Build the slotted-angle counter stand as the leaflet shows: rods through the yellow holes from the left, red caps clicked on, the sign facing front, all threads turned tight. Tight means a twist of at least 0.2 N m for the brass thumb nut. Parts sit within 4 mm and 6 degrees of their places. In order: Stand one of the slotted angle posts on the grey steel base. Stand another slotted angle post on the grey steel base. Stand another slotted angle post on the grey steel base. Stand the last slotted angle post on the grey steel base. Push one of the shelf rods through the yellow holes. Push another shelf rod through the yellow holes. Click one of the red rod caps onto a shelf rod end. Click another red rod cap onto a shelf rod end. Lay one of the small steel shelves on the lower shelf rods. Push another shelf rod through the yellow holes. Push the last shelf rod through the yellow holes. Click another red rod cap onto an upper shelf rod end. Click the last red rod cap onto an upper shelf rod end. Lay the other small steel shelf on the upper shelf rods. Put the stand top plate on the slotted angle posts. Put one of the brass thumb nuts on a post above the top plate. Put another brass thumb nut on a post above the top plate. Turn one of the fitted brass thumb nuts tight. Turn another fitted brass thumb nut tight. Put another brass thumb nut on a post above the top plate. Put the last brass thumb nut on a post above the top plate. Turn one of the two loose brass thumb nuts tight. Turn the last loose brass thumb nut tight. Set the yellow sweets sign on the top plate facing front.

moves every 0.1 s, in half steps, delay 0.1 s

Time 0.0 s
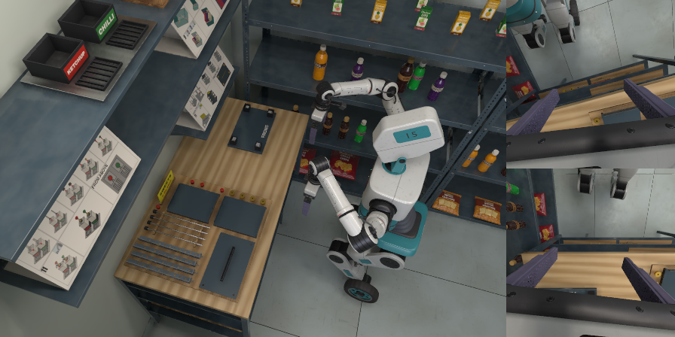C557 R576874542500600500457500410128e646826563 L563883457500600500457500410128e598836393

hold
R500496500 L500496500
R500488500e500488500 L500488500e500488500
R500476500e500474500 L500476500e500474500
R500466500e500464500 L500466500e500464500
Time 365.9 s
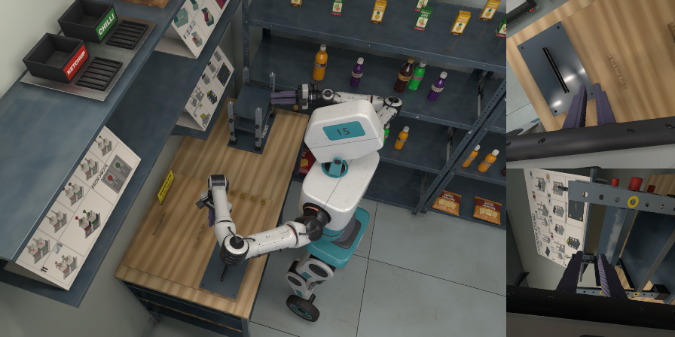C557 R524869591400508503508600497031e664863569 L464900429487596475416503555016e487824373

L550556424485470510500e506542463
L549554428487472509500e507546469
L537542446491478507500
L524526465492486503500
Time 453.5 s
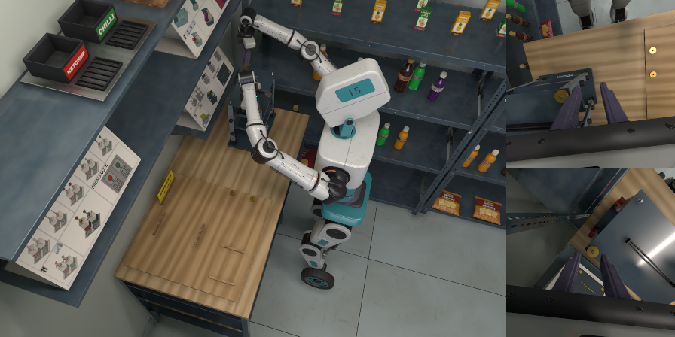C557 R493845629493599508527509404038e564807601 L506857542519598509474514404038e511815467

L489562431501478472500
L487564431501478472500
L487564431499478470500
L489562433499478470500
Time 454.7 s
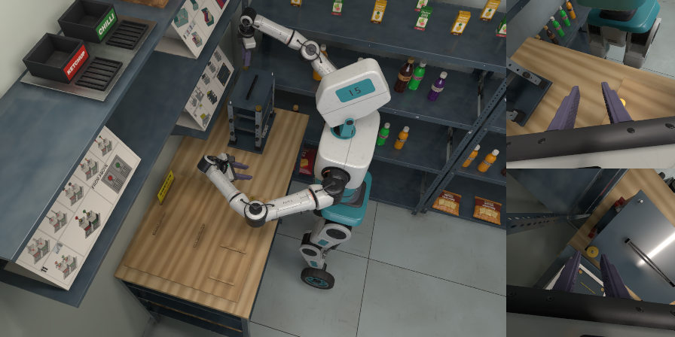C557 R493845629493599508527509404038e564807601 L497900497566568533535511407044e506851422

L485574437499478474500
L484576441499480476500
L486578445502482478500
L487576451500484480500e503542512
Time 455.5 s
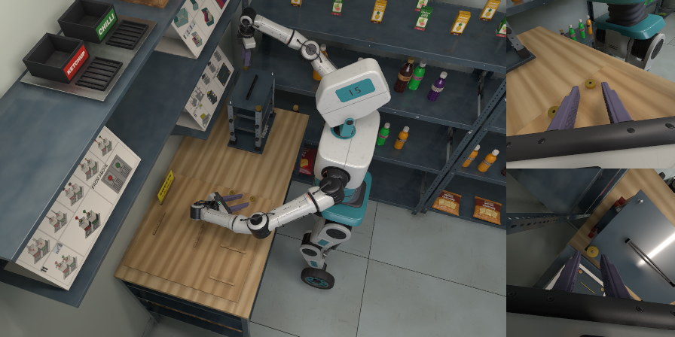C557 R493845629493599508527509404038e564806601 L492923480573550547554500416044e509865420

L500500500
hold
L509506507
L526518519
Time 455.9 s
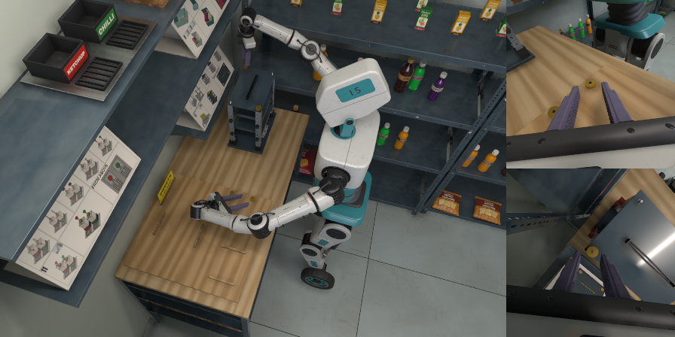C557 R493845629493599508527509404038e564806601 L493924481573550547554500416044e509866420

L535526524
L533524523
L530520519
L526518517
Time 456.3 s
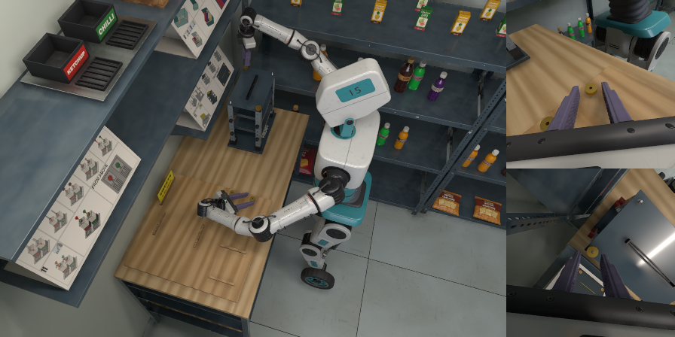C557 R493845629493599508527509404038e564806601 L500929486573550547554500416044e511868417

L517512512
hold
hold
L500500500500498500460
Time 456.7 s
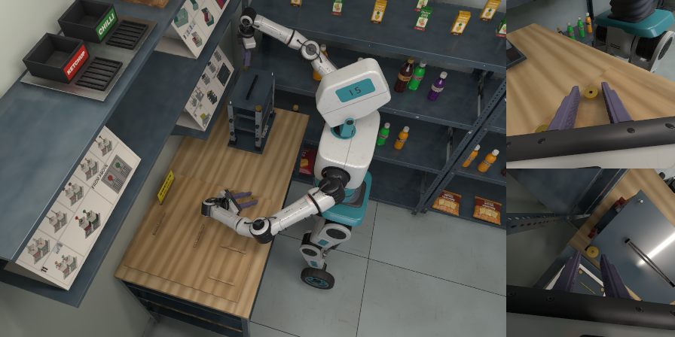C557 R493845629493599508527509404038e564806601 L503930487573550547554500416044e511868416

L500500500500498500460
L500500500500500498460
hold
hold
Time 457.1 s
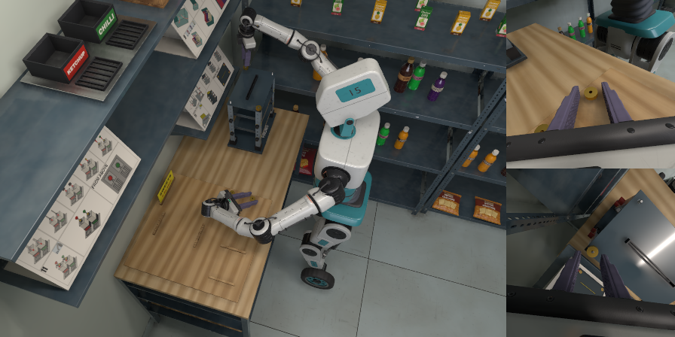C557 R493845629493599508527509404038e564806601 L503930487573550547555500416030e511869416

L500500500500500502471
hold
L500500500500500500500
hold
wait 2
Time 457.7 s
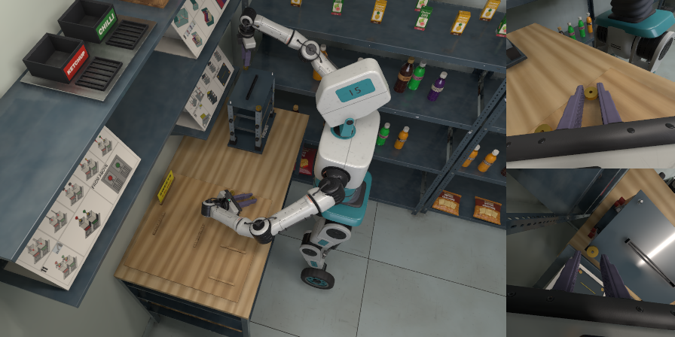C557 R493845629493599508527509404038e564806601 L503930487572550547555500416026e511869416

hold
R527480511 L507466507
R555462522 L518430516500496500500
R569452527 L540420532500492500500e513462456
R567454527 L556428550502488500500e516466458
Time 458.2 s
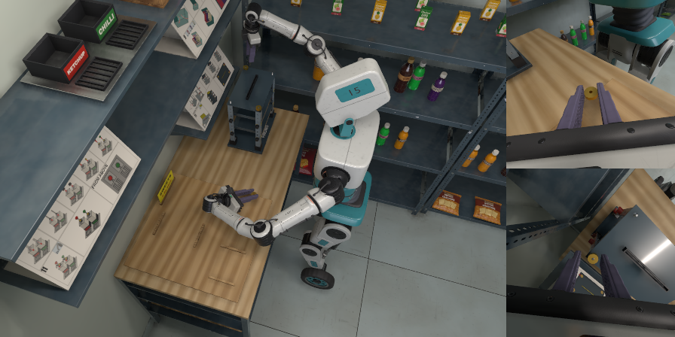C557 R503838632493599508527509404038e574801607 L507919491571551549557500418026e513863410

R563456526e552474517 L557432560502486498500
R559460524e543478512 L554432569502486498500
R538474514e525488507 L546436578500484498500
L537438585500482498500
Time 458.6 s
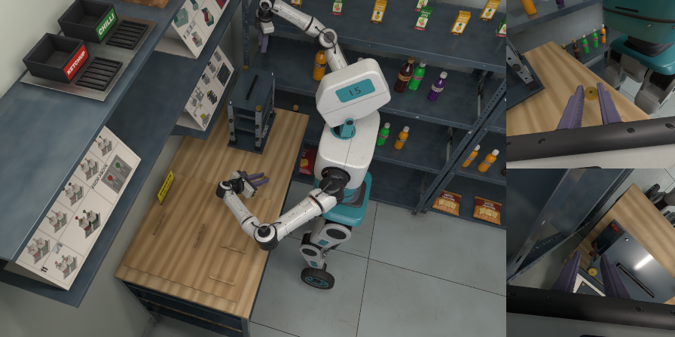C557 R515830637493599508527509404038e583797611 L519904506565551557566500425026e515858405

L528440590502482500500
L522442592502482500500
L520444594502482500500
L518444599502482500500e473474547
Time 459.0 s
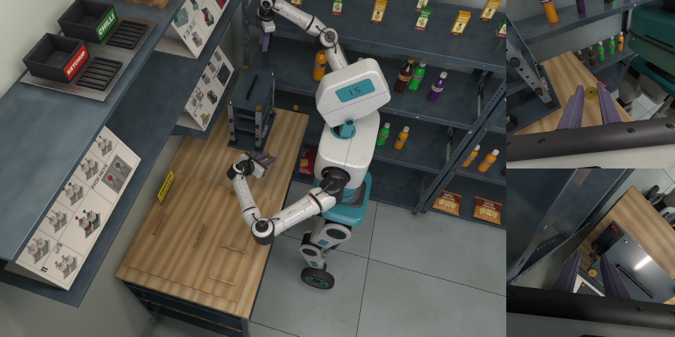C557 R515830637493599508527509404038e583797611 L525891527557550565575500434026e511854411

L514444599500480500500e472466555
L512446597500480500500e474462555
L514446597502482500500e476456563
L514446597502482500500
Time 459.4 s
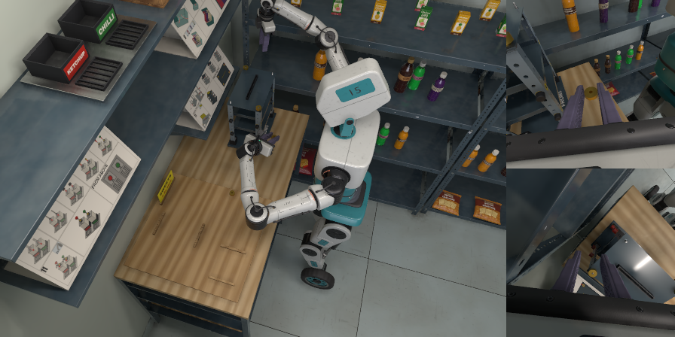C557 R515830637493599508527509404038e583797611 L529879548548550572584499445026e505845425

L512446597500480500500
L514446597500480500500
L514444599502480502500
L512444599502480502500
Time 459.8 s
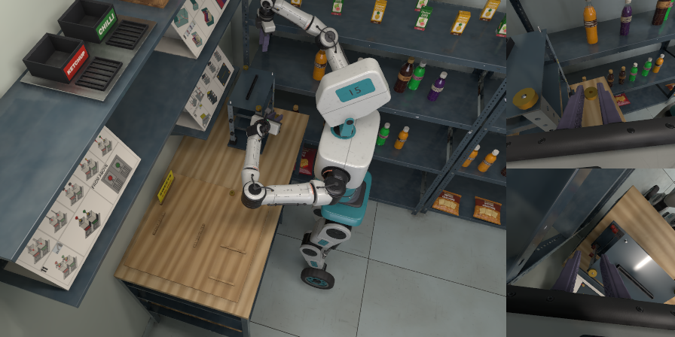C557 R515830637493599508527509404038e583797611 L533866570537550578591500458026e503831442

L508446598500480500500
L507448600500480500500
L501450602502480502500e539428588
L495454603502480502500e546438590
